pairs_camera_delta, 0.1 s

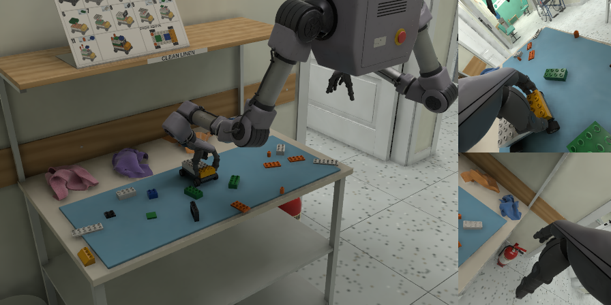R 446 -235 2027, 2 90 44, -60 -35 72, 96, tips 15 -12 123, 26 105 124, 5 106 125, -16 106 122, -40 102 103. L -85 63 1837, 1 90 44, -81 27 -53, 57, tips 15 -11 124, 24 -83 125, 5 -83 125, -12 -43 56, -27 -36 54. Base. Camera 935, -1 -90 -44

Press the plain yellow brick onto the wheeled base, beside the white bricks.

R: position x=+0 y=+0 z=+0 | L: position x=+1 y=+3 z=+0 grip=-15 thumb thumb_x=+4 thumb_y=-39 thumb_z=-9 index index_x=-2 index_y=+20 index_z=-3 middle middle_x=+0 middle_y=+19 middle_z=-4 ring ring_x=+0 ring_y=+1 ring_z=+0 little little_x=+0 little_y=+0 little_z=+0 | base forward=+0 left=+0 turn_left=+0.0
